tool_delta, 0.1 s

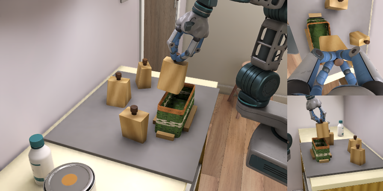R 123 347 864, -35 93 9, -29 -20 94, 17, tips 0 -7 156, 14 0 156, 0 29 157, -16 0 156. Camera 617, 1 50 86, 100 -1 0

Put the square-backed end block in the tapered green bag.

R478492502501501492485t500516490i473502482m500467482r526502484
